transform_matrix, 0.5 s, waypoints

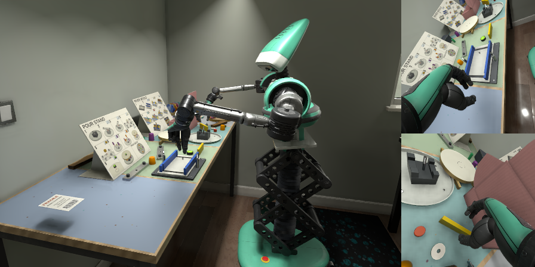R 517 -464 75, 0 0 -100, 81 59 0, 48, tips 15 15 124, 24 78 125, 7 78 125, -10 40 66, -21 39 60. L 471 413 172, -1 -1 -100, -50 87 0, 22, tips 15 -28 125, 23 -66 125, 6 -65 126, -10 -40 66, -21 -39 60. Base. Camera 242 1416 546, 15 -95 -29, -99 -16 0
right matrix: -0.589 0.808 0.002 0.517 0.808 0.589 0.004 -0.464 0.002 0.004 -1.000 0.075; gripper: 0.048; thumb: 0.015 0.015 0.124; index: 0.024 0.078 0.125; middle: 0.007 0.078 0.125; ring: -0.010 0.040 0.066; little: -0.021 0.039 0.060
left matrix: -0.865 -0.501 -0.008 0.471 -0.501 0.865 -0.007 0.413 0.011 -0.002 -1.000 0.172; gripper: 0.022; thumb: 0.015 -0.028 0.125; index: 0.023 -0.066 0.125; middle: 0.006 -0.065 0.126; ring: -0.010 -0.040 0.066; little: -0.021 -0.039 0.060
base: 0.000 0.000 0.000

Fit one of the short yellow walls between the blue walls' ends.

right matrix: -0.589 0.808 0.002 0.516 0.808 0.589 0.002 -0.463 0.000 0.002 -1.000 0.039; gripper: 0.031; thumb: 0.015 0.024 0.124; index: 0.024 0.067 0.125; middle: 0.006 0.067 0.125; little: -0.022 0.039 0.059
left gripper: 0.023; index: 0.023 -0.066 0.126; ring: -0.010 -0.040 0.065
